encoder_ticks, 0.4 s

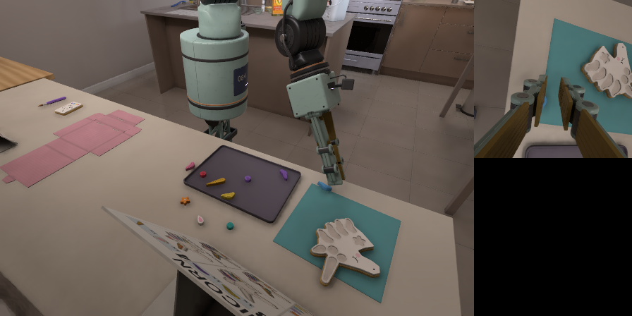R joints 37 48 131 -12 -32 -25, 646 -424 63, 49 -24 -84, -7 -97 24, 21. Torso joints 223. Camera 677 -951 486, -40 67 -62, 86 51 0
2472,2589,3539,1916,1688,1759,21,223

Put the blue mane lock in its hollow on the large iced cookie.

2474,2596,3534,1906,1692,1768,21,224
